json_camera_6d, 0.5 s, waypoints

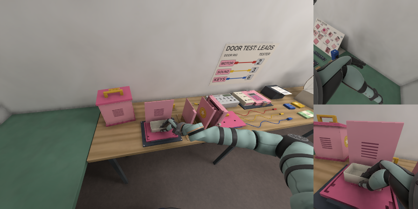R 29 139 590, -69 55 48, -8 -71 70, 0, tips 13 33 105, 21 44 106, 6 44 106. L -485 4 153, -60 -6 80, 56 -75 36, 81, tips 13 10 103, 18 -89 104, 3 -89 105. Base. Head -10 32. Camera 529, 3 -75 -66
{"right": {"position": [0.029, 0.139, 0.590], "rotation": [-0.721, -0.441, -0.534, -0.083, -0.711, 0.699], "gripper": 0.000, "thumb": [0.013, 0.033, 0.105], "index": [0.021, 0.044, 0.106], "middle": [0.006, 0.044, 0.106]}, "left": {"position": [-0.485, 0.004, 0.153], "rotation": [-0.574, -0.663, -0.481, 0.557, -0.747, 0.364], "gripper": 0.081, "thumb": [0.013, 0.010, 0.103], "index": [0.018, -0.089, 0.104], "middle": [0.003, -0.089, 0.105]}, "base": [0.000, 0.000, 0.000], "head": [-0.174, 0.557]}

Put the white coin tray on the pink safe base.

{"right": {"position": [0.029, 0.140, 0.590], "rotation": [-0.721, -0.441, -0.534, -0.083, -0.710, 0.699], "gripper": 0.007, "thumb": [0.013, 0.027, 0.105], "index": [0.021, 0.051, 0.106], "middle": [0.006, 0.050, 0.105]}, "left": {"position": [-0.485, 0.004, 0.153], "rotation": [-0.574, -0.662, -0.481, 0.557, -0.747, 0.363], "gripper": 0.081, "thumb": [0.013, 0.010, 0.103], "index": [0.018, -0.089, 0.104], "middle": [0.003, -0.089, 0.105]}, "base": [0.000, 0.000, 0.000], "head": [-0.174, 0.557]}
